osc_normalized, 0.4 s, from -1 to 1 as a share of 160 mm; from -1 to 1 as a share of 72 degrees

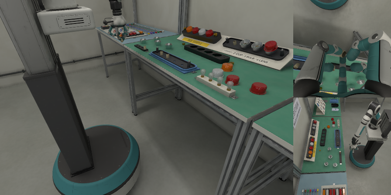R 359 284 915, 0 0 -100, 58 81 0, 22, tips 0 -13 139, 26 -8 109, 16 22 108, -8 15 150, -26 -8 108. Base. Camera 71 -882 1167, 31 79 -53, 92 -39 -6

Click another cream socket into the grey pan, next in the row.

[0.014, 0.000, -0.006, 0.000, 0.002, 0.000, 0.76, 0.000, 0.000, 0.000, 0.000, 0.000, 0.000, 0.000, 0.000, 0.000, 0.000, 0.000, 0.000, 0.000, 0.000, 0.000, 0.521, 0.001, 0.001]
